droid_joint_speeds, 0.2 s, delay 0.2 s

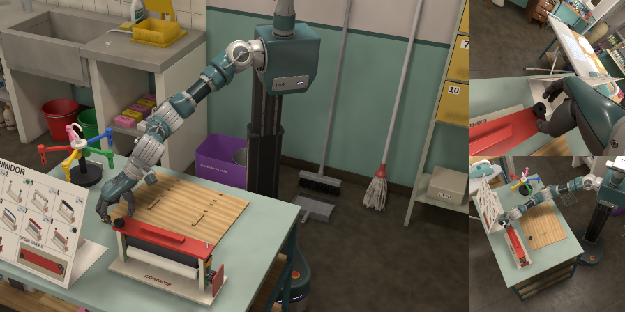R joints 35 55 -8 71 16 -93 65, 519 -628 192, 0 -1 -100, 12 -99 1, 44, tips 15 17 124, 24 76 125, 6 76 125, -10 39 65, -22 39 59. Torso joints 815. Base. Camera 1716 -588 1171, -81 20 -55, 23 97 2

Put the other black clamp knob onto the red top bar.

[-0.94, 0.13, 0.58, 0.91, 0.29, -0.01, 0.28, 0.54, 0.000, 0.000, 0.000, 0.000, 0.000, 0.000, 0.000, 0.000, 0.000, 0.000, 0.000, 0.000, 0.000, 0.000, 0.000, 0.000, 0.000, 0.000, 0.00]
